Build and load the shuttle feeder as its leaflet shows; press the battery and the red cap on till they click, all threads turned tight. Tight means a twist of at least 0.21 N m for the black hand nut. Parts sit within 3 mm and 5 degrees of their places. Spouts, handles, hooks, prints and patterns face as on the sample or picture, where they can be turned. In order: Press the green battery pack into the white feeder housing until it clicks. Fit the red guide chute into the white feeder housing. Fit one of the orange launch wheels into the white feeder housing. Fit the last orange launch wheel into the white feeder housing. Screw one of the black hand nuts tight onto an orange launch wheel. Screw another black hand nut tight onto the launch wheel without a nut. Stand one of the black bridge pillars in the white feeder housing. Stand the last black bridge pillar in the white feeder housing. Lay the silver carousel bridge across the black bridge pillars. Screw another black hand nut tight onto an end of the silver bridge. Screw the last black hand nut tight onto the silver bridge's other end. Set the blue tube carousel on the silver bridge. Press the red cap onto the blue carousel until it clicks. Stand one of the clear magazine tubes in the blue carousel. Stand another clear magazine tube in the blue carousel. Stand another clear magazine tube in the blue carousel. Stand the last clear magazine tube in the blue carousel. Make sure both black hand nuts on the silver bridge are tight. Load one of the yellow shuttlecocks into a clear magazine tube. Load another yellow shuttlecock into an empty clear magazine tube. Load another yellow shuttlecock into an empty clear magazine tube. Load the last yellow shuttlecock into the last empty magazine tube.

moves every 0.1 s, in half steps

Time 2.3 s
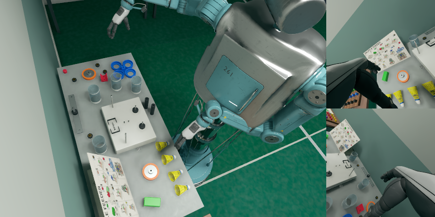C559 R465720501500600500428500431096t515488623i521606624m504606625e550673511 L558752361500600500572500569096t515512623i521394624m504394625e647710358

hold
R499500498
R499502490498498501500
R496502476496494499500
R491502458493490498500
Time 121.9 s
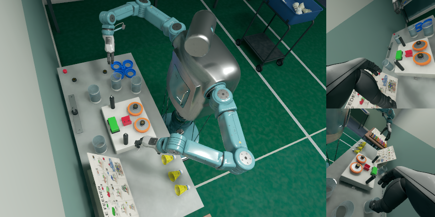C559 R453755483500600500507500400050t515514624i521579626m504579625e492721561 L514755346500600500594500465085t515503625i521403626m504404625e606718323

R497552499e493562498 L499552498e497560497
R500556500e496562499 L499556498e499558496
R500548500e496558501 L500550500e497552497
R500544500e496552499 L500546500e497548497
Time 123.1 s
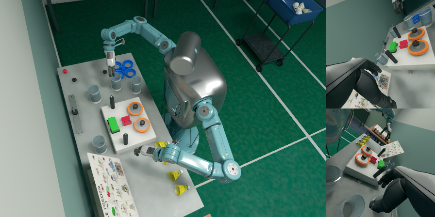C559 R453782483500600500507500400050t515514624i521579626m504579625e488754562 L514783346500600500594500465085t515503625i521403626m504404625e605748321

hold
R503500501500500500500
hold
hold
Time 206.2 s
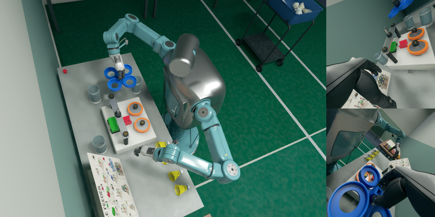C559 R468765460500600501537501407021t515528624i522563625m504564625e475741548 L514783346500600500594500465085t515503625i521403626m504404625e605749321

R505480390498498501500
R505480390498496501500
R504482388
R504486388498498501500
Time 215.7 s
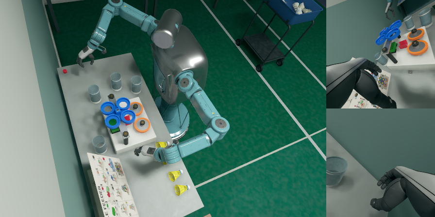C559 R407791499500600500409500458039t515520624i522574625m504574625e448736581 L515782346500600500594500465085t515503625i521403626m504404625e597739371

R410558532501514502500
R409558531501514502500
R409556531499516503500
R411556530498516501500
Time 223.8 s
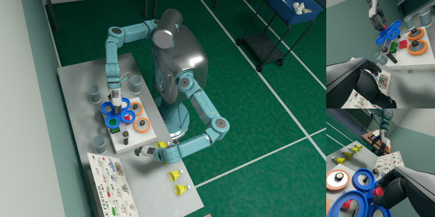C559 R471771408500600500516500401019t515528624i521562625m504563625e458732503 L515783346500600500594500465085t515503625i521403626m504404625e597739371

hold
Rt501517495i499488496m501492497
R500502500t502521493i499486495m501491496
R500506500t503528490i499481493m501488495
R500510500t503529489i499480492
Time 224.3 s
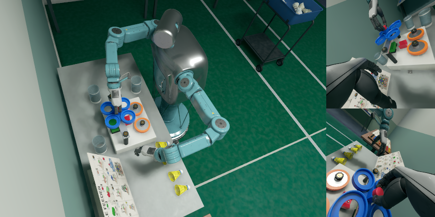C559 R471772408500600500516500401019t515529624i521561625m505563625e458732503 L515783346500600500594500465085t515503625i521403626m504404625e597739371

R501512502t503530488m500488495
R501516502
R501520502
R498524501
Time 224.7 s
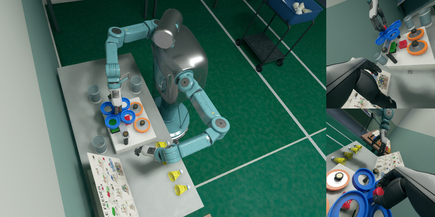C559 R471772408500600499516499401017t515530623i522560625m504563625e458732503 L515783346500600500594500465085t515503625i521403626m504404625e597739371

R498526501
R499528503
R499532503
R498534501
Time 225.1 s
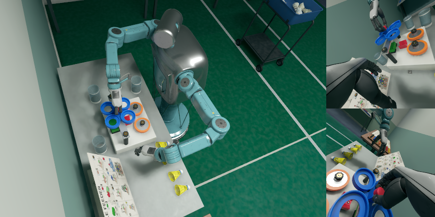C559 R471773408500600498516498401016t515530623i522559624m504562624e457733503 L515783346500600500594500465085t515503625i521403626m504404625e597739371

R496538501
R497542503
R497544503
R497502497500500500500
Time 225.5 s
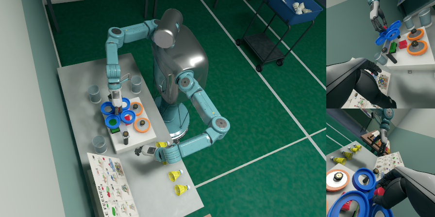C559 R471773408500600497516497401016t516529623i522558624m504561623e457733503 L515782347500600500594500465085t515503625i521403626m504404625e597739371

hold
hold
Rt502531488m501491498
hold
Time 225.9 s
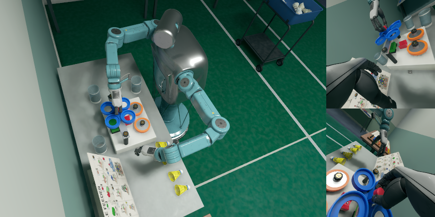C559 R471773408500600497517497401016t516528624i522558624m504561624e457733504 L515782346500600500594500465085t515503625i521403626m504404625e597739371

hold
Rt502530489i498485494m500491497
R497504499t501515496i499493498m500496499
R497502499t500499500i501500500m501500500
R497500499i500501500m500501500
R497496499t500499500i500502500m500502500
R498480501t500499500i500502500m500502500
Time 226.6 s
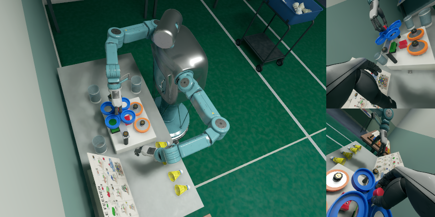C559 R471773408500600497516497401021t517525624i522560625m504563625e457733503 L515783346500600500594500465085t515503625i521403626m504404625e597739371

R497460503
R486448515500504500500t499495499i500508500m500507500
R471452532502506499500t499490499i499515500m500513500e489464529
R452476556502508499500t499486500i499519501m500517501e471472555
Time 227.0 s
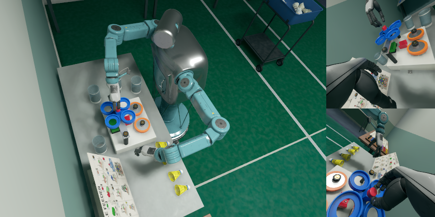C559 R468763411500600498514498401034t516520624i522569625m504570625e456728506 L515783346500600500594500465085t515503625i521403626m504404625e597739371

R437504574502508499500t499484501i499519501m500518501e456496578
R429528581502510499500t500483500i499518500m500518500e453510583
R431540580502510499500t500486500i500515500m500515500
R434546577502510499500
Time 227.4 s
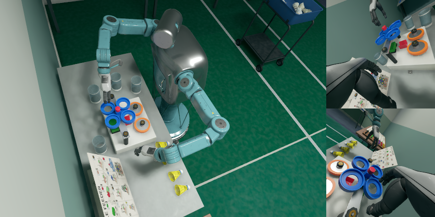C559 R455766425500600498508498400072t515503624i521590626m504590625e447729524 L515783346500600500594500465085t515503625i521403626m504404625e597739371

R436550576502510499500i500505500
R435554574502510499500
R437558574502510499500m500501500e483528570
R438562571502508499500e488528568
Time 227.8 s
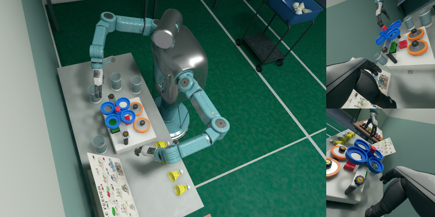C559 R439779444500600499499499400085t515497624i521597626m504596626e442736540 L515783346500600500594500465085t515503625i521403626m504404625e597739371

R440562568502508499500
R443566565502510499500 L500502500
R449568559502510499500
R462558543502508499500
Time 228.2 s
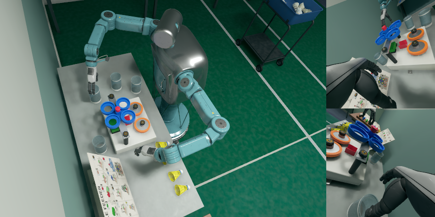C559 R428791456501600500493500400085t515497624i521597626m504597626e440743553 L515783346500600500594500465085t515503625i521403626m504404625e597739371

R478544527
R491524512501502502500
hold
hold
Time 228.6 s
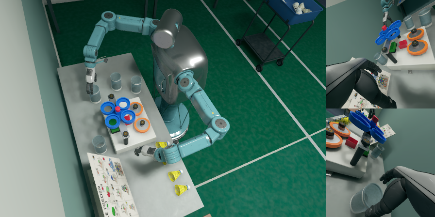C559 R424799462501600500490500400085t515497624i521597626m504597626e440747556 L515783346500600500594500465085t515503625i521403626m504404625e597739371

hold
R499510498
R499520496
R499530498
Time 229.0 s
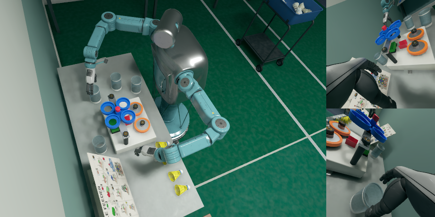C559 R424801461500600500490500400085t515497624i521597626m504597626e440748555 L515783346500600500594500465085t515503625i521403626m504404625e597739371

R500532500t500504500i500498500m500498500e499510498
R500528500t500506500i500496500m500495500e499506498
R500520500t500506500i500496500
R500510500t500506500i500496500m500495500
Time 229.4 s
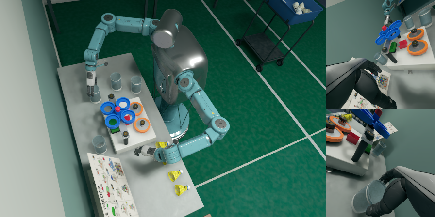C559 R424806461500600500490500400078t515501624i521594626m504594625e440750555 L515783346500600500594500465085t515503625i521403626m504404625e597739371

R500504500t500506500i500496500m500495500
Rt500506500i500496500m500495500
Rt500505500i500496500m500495500
Rt499500500i500496500m499500500
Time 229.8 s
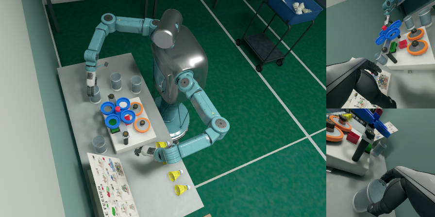C559 R424807461500600500490500400068t516506624i521590626m504589626e440750554 L515783346500600500594500465085t515503625i521403626m504404625e597739371

Rt500505500i500498500m500499499
Rt500511500i500496500m500497499
Rt501516499i500493500m500495499
R501500502t501514500m500495500
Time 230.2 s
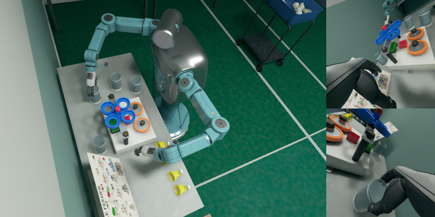C559 R424807461500600500490500400066t515508624i521589625m504589625e440750554 L515783346500600500594500465085t515503625i521403626m504404625e597739371

Rt501514499i499491500m500494500
hold
Rt500514499
R498500501
hold
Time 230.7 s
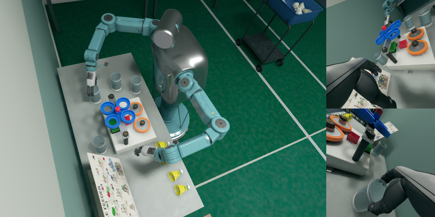C559 R424807461500600500490500400066t516508624i521589625m504589625e440750555 L515783346500600500594500465085t515503625i521403626m504404625e597739371

R500490500
R500472500
R501444497
R503420497
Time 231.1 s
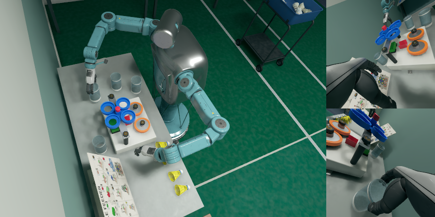C559 R424799461500600500490500400066t515508624i521589625m504589625e440747555 L515783346500600500594500465085t515503625i521403626m504404625e597739371

R506406492
R508398487e502448489
R513398478e505444477
R518398472e507444472
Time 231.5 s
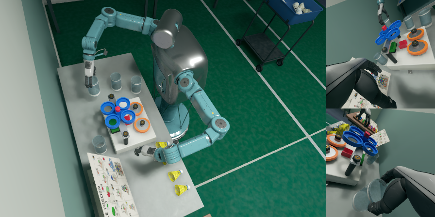C559 R427777458500600500490500400066t515508624i521589625m504589625e441737553 L515783346500600500594500465085t515503625i521403626m504404625e597739371

R524402466
R528408458
R532414448
R540422439
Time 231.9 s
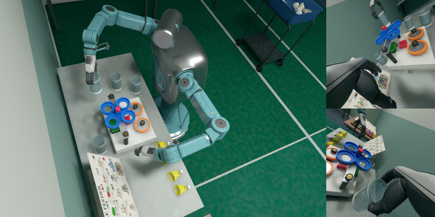C559 R433758448501600500490501400066t515508624i521589625m504589625e443726543 L515783346500600500594500465085t515503625i521403626m504404625e597739371

R544432433
R548442427e529458428
R551452422e536464423
R555464416e541474419
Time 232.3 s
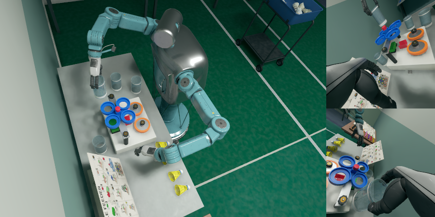C559 R444746432501600501490501400066t515508624i521589625m504589625e450718527 L515783346500600500594500465085t515503625i521403626m504404625e597739371

R554482415e543486419
R553494417e546492420
R545508431e539502437
R530522453
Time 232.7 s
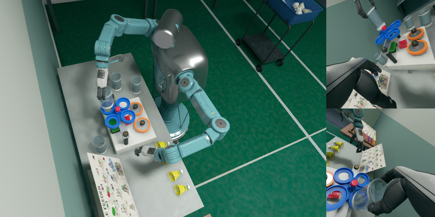C559 R454746416501600501490501400066t515508624i521589625m504589625e459716510 L515783346500600500594500465085t515503625i521403626m504404625e597739371

R515520476
R504510492498500501500
hold
hold
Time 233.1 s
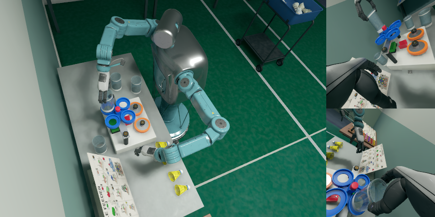C559 R455748414500600500490500400066t515508624i521589625m504589625e460717507 L515783346500600500594500465085t515503625i521403626m504404625e597739371

R501500502
R501502504498500501500t499514499i500491500
R501506504499500503500
R499510504
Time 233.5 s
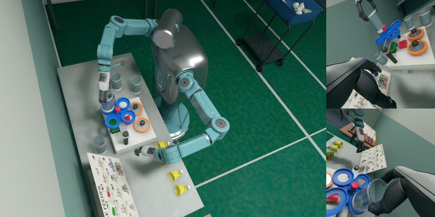C559 R455749414499600499490499400066t514508624i521589625m504589625e459717508 L515783346500600500594500465085t515503625i521403626m504404625e597739371

R501510502
R500510500
R500510500
R500510500
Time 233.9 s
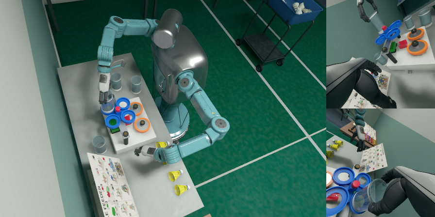C559 R455751414499600499490499400066t514508624i521589625m504589625e458718509 L515783346500600500594500465085t515503625i521403626m504404625e597739371

R502510499
R502510499
R500510500
R498510501
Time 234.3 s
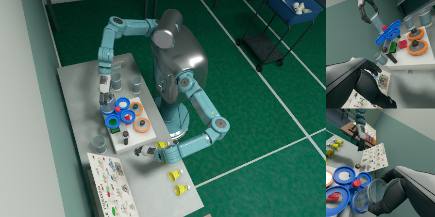C559 R456753414499600499490499400066t514508624i521589625m504589625e458719509 L515783346500600500594500465085t515503625i521403626m504404625e597739371

R500508500
R500506500
hold
R502500499t502514499
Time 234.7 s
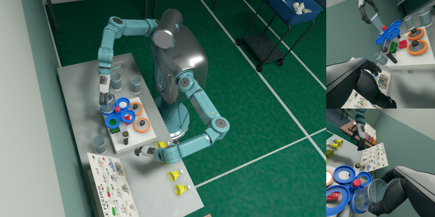C559 R455754414499600499490499400066t514508624i521589625m504589625e457720509 L515783346500600500594500465085t515503625i521403626m504404625e597739371

hold
R502500499
hold
hold
hold
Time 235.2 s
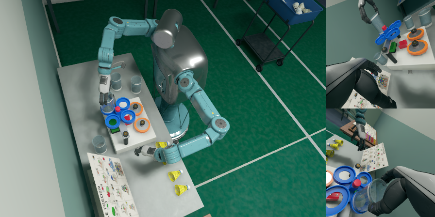C559 R456754414499600499490499400066t515508624i521589625m504589625e457720509 L515783346500600500594500465085t515503625i521403626m504404625e597739371

Rt501507500i500496500m501497500 L483504506
R500500500t499500500i500500501m500499500 L463508515
R500498500t500499500i500501500m500501500 L439512524
R500492500t500499500i500501500m500502500 L418514532
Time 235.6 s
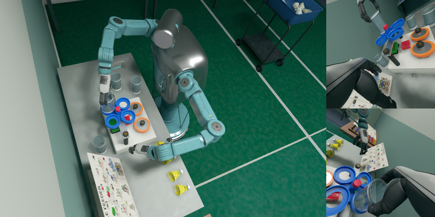C559 R456753414499600500490499400068t515506624i521590626m504589625e458720509 L507784349500600500594500465085t515503625i521403626m504404625e592743369

R500478500t500498500i500502500m500503500 L407514538
R499460503t500498500i500503500m500503500 L403514539
R500442513t500490500i500508500m500508500 L402512540
R499434528t500491500i500505500m500506500 L402514540
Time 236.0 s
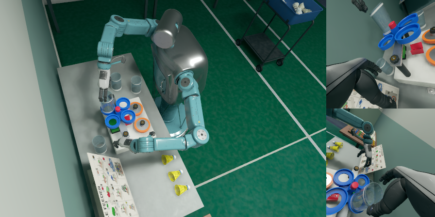C559 R456744416499600499490499400081t514500624i521596626m504596626e459716509 L484788358500600501594500465085t515503625i521403626m504404625e575755365

R498452558m500503500e486462556 L402514540
R496476589 L402514540
R495502604t501500500 L402514540
R497520605 L403518539e412512517
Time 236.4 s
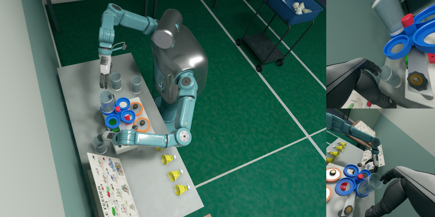C559 R455740435499600499490499400086t515496624i521597626m504597625e453711526 L463791367500600501594500465085t515503625i521403626m504404625e554762366

R499534603 L409524537
R498540601 L417528534
R497548599501498497500e479526597 L439532524
R496556595e486530598 L464530513
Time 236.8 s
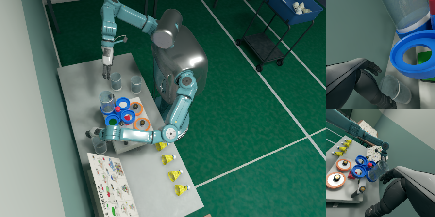C559 R454749457499600499491499400085t515497624i521597626m504597625e447716548 L447797373500600501594500465085t515503625i521403626m504404625e538764371

R498562590e493534592 L487518505
R499566585502500499500 L496506501
R497572580
R496580572
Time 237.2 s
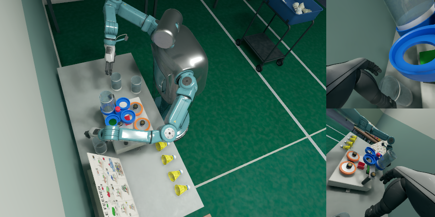C559 R454764475499600499491499400085t515497624i521597626m504597625e446724568 L446799373500600500594500465085t515503625i521403626m504404625e536765372

R498586558
R499586545
R499570526e505530526
R500552511e501518510
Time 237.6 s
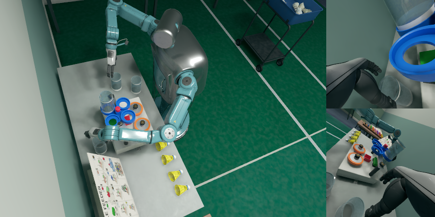C559 R453780483500600499491499400085t515497624i521597626m504597625e447734579 L446799373500600500594500465085t515503625i521403626m504404625e537765372

R501528504
hold
hold
hold
L499512498
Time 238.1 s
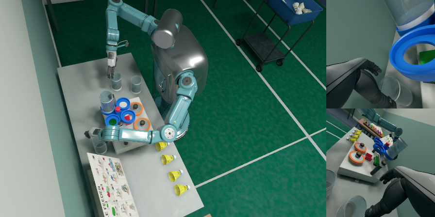C559 R454783483500600500491500400085t515497624i521597626m504597625e447735579 L446799373500600500594500465085t515503625i521403626m504404625e537765372

L501524497498500501500
L501530497
L499532498t500498500i500501500m501503500
L500530500t500496500i500504500m501505500
